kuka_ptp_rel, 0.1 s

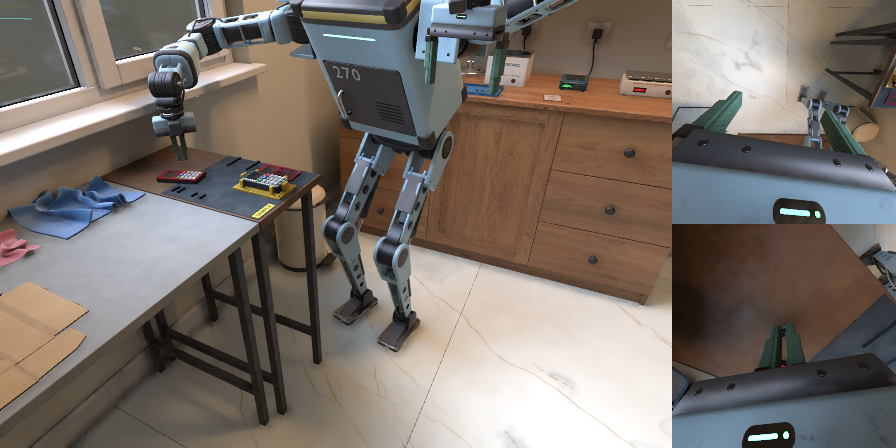R joints 104 66 -93 101 -99 76 -25, 480 -391 791, -1 0 -100, -87 49 1, 8. L joints 32 117 13 117 122 -92 30, 366 415 1094, 0 0 -100, 0 -100 0, 110. Torso joints 386. Base. Camera 1106 766 1288, -64 -57 -52, -65 76 -3

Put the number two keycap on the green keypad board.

R: PTP_REL {A1 1.72, A2 -1.24, A3 -0.56, A4 2.45, A5 0.27, A6 1.18, A7 -3.56}
R: GRIP(7.5)
L: PTP_REL {A1 0.14, A2 0.04, A3 0.05, A4 0.00, A5 0.09, A6 -0.09, A7 0.02}
